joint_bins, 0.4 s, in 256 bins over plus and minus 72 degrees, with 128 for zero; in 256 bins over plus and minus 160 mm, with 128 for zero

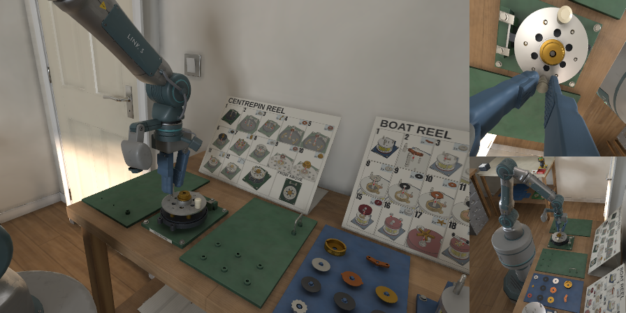R joints 55 9 123 0 50 -91, 265 -329 88, -1 2 -100, -59 81 2, 15. Torso joints 75. Base. Camera -368 -244 431, 86 -35 -37, -35 -93 7

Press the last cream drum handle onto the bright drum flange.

128 129 129 128 127 128 31 128 128 128 128
